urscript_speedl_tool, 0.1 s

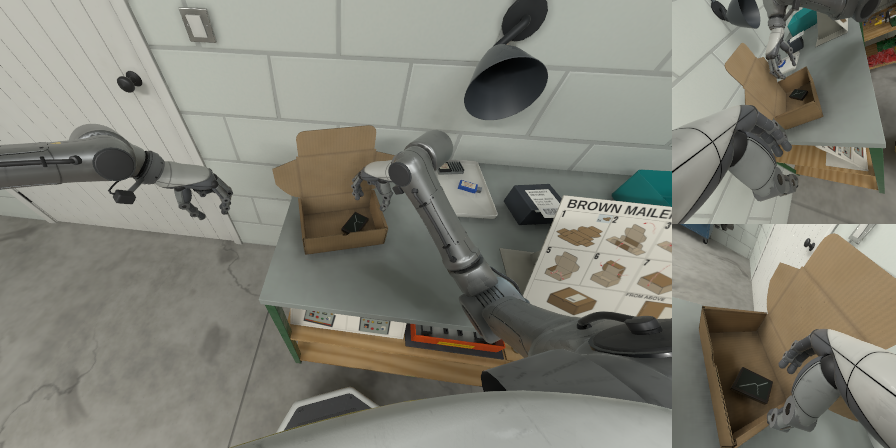R 98 536 514, 0 100 0, -76 0 65, 61, tips 12 12 134, 26 90 135, 7 90 135, -11 43 71. L -297 478 423, 0 100 0, -87 0 -50, 34, tips 14 -25 134, 25 -76 136, 7 -76 135, -11 -43 72. Base. Head -13 51. Camera 1442, 0 78 63, 100 0 0

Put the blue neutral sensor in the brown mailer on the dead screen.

speedl(in_tool([-0.155, -0.195, -0.008, 0.01, 0.03, 0.69]), a=5) # right
rq_move(103) # right
set_thumb([0.000, 0.000, 0.000]) # right
set_index([0.000, 0.000, 0.000]) # right
set_middle([0.000, 0.000, 0.000]) # right
set_ring([0.000, 0.000, 0.000]) # right
speedl(in_tool([0.003, -0.003, -0.002, 0.00, 0.00, 0.00]), a=5) # left
rq_move(170) # left
set_thumb([0.000, 0.000, 0.000]) # left
set_index([0.000, 0.000, 0.000]) # left
set_middle([0.000, 0.000, 0.000]) # left
set_ring([0.000, 0.000, 0.000]) # left
set_base([0.000, 0.000, 0.00])
set_head([0.00, 0.00])
